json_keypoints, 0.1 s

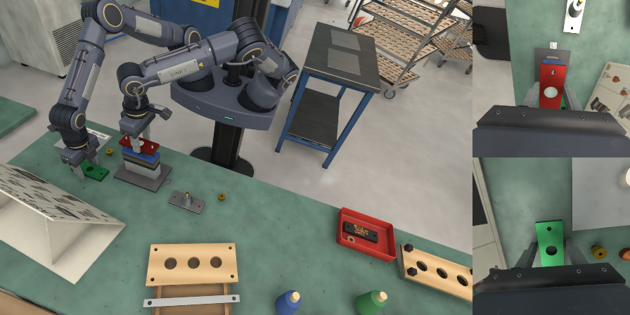R 592 -300 814, -1 0 -100, -100 1 1, 60. L 524 -123 956, 0 0 -100, 100 0 0, 46. Base. Camera 1032 253 1576, -68 -10 -73, -30 94 16
{"right": {"points": [592.7, -299.9, 933.5, 632.1, -300.1, 813.3, 551.9, -299.0, 813.7]}, "left": {"points": [524.9, -123.2, 1075.8, 557.2, -123.0, 955.7, 491.7, -123.1, 955.9]}, "base": [0.0, 0.0, 0.000]}

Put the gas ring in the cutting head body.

{"right": {"points": [592.5, -300.0, 934.4, 632.0, -300.2, 814.2, 551.8, -299.2, 814.6]}, "left": {"points": [524.7, -124.2, 1074.4, 552.1, -124.1, 954.4, 496.5, -124.1, 954.5]}}
